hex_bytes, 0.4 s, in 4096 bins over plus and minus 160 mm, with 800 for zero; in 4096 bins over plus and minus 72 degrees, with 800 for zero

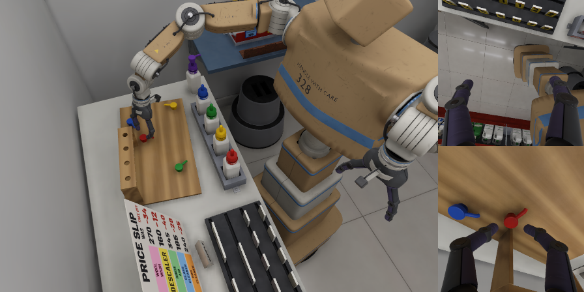R -292 966 728, -14 98 -15, 74 0 -67, 43, tips 0 -30 146, 0 30 146. L 343 670 328, 0 100 0, -57 0 82, 126, tips 0 75 146, 0 -74 147. Base. Camera 1876, 0 83 56, 100 0 0

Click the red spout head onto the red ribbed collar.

8017F893C800800800BF580083B8008007D6800805800801800800800000800800800800800800800800800
